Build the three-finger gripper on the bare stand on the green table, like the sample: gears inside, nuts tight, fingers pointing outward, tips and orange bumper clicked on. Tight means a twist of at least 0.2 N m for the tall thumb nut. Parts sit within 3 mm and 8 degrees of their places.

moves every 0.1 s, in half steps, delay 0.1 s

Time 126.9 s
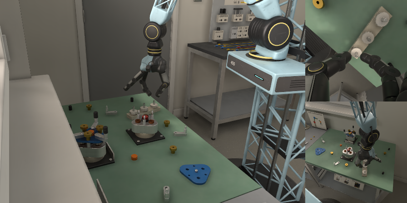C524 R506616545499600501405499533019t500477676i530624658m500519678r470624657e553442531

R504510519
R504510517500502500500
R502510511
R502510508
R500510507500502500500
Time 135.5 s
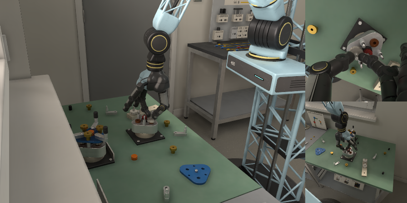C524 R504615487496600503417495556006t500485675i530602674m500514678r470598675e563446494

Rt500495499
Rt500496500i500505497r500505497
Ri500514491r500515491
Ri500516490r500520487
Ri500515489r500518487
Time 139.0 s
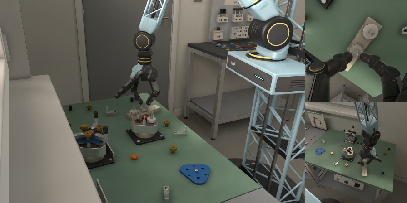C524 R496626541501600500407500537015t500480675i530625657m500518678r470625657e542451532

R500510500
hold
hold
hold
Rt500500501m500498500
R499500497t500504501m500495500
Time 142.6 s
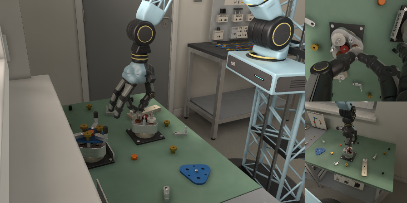C524 R491609488496600499412496453001t500487675i530595676m500512677r470594676e554445513

hold
R499500502500502500500
R501502503500504500500
R502506501500504500500
R500510500
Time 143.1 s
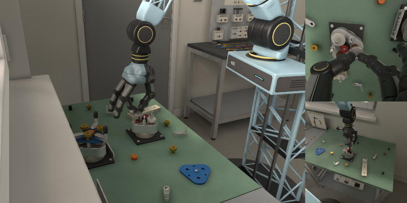C524 R491610488496600499411496455001t500487675i530595676m500512677r470595676e554445513

R500510500
R500512500
R500512500
R500512500
R500512500
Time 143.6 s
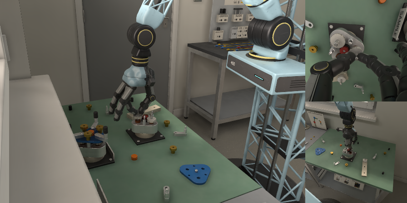C524 R491613488496600499411496455001t500487675i530595676m500512677r470595676e552447513

R500512500
R500512500
R500508500
hold
hold
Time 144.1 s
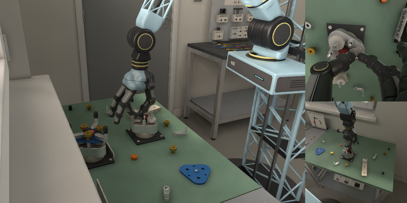C524 R491615488496600499411496455001t500487675i530595676m500512677r470595676e550448512

Rt500510496m500483493
Rt500500501m500499500
Rt500499500m500501500
hold
Rt500499499m500500499
Rm500501500
Rt500495500i500502499m500504500r500502499
Rt500493500i500515492m500505500r500515492
Rt500493501i500517491m500504500r500517491
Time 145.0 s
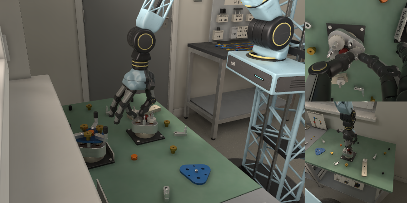C524 R491615488496600499411496455009t500483675i530596676m500516678r470596676e550448512

Ri500516490m500502500r500516490
Ri500515489r500515490
Rt500495501i500513490r500513491
Rr500510492
Rt500495502
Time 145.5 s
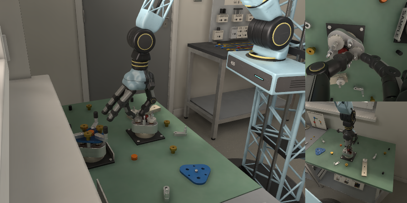C524 R491616488496600499411496455015t500481675i530622659m500519678r470622660e550448512

Rt500495502i500501499r500503497
Rt500495502r500504496
Ri500501499
R502496501t500494502
R502482501r500503497
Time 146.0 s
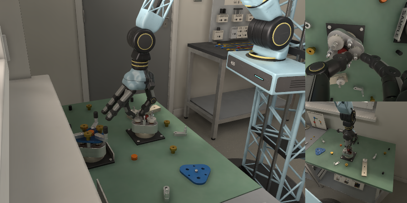C524 R490615488496600499411496455015t500480675i530624657m500519678r470622660e550448512

R500466507t500497501
R498458518500498500500t500502500
R493466536501496498500t500503499r500503497
R491486558499490497500t500503499
R487508579499488497500
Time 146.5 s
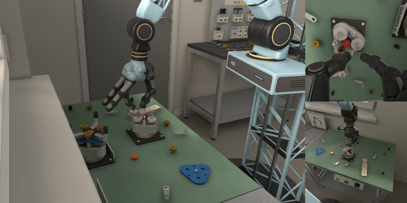C524 R490608493497600499412496453018t500477676i530625657m500519678r470620661e555444516

R484522594501486498500r500503497
R483528599502484497500t500501500
R484530602502484497500r500503497
R484530602501486498500r500503497
R487530589501488498500r500506494
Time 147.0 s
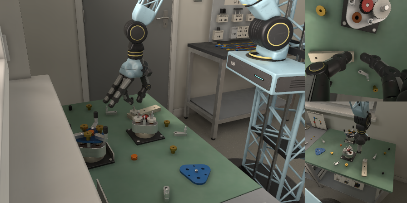C524 R486614518499600499419499442017t500479676i530625657m500519678r470618663e548447530

R491530568501490498500
R493530543503494499500
R496524521502496501500
R498512506
hold
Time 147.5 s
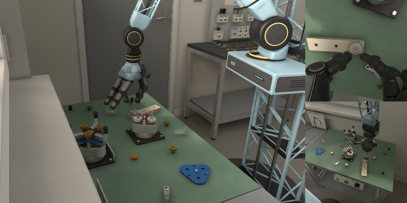C524 R484621531500600500423500436016t500479676i530625657m500519678r470619662e541451539

hold
hold
R502508501500506500500
R502516501500510500500
R502522501
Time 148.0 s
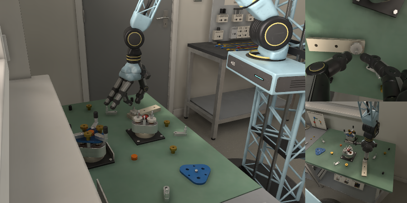C524 R484622531500600500421500438016t500479676i530625657m500519678r470619662e541452539

R500520500
R500520500
R500518500
R500514500
R500508500
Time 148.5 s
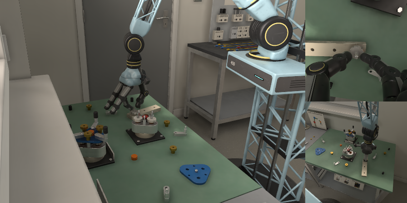C524 R484627531500600500420500440016t500479676i530625657m500519678r470619662e537455538

hold
hold
hold
R500500500t500503500m500497500
Rt500505500m500496500
R501500498t500505500m500496500
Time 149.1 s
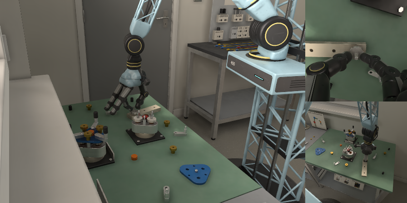C524 R484628531500600500420500440014t500480676i530625657m500518678r470619662e537456538

Rt500505500m500495500
Rt500505500m500495500
Rt500505500m500495500
Rt500504498i500499501m500494497r500505495
Rt500511495i500496504m500482492r500502498
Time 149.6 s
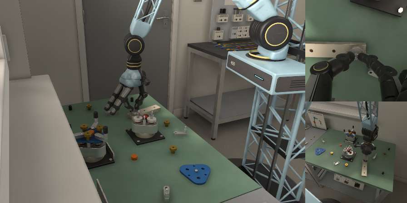C524 R484628531500600500420500440005t500486676i530625657m500514679r470619662e537456538

Rt500517491i500493506m500472485r500498501
Rt500519490i500491507m500470483r500495504
Rt500520490i500490507m500470483r500495504
Rt500519491i500494505m500470484r500497502
R500498500i500498502r500498502
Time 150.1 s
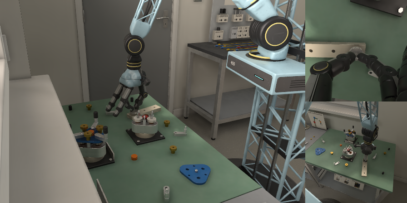C524 R484628531500600500420500440001t500487675i530609669m500512677r470611668e537456538

R500486500r500498501
R501470498
R505452489500492500500
R511442476500482500500
R518440454500464500500i500501499r500503498
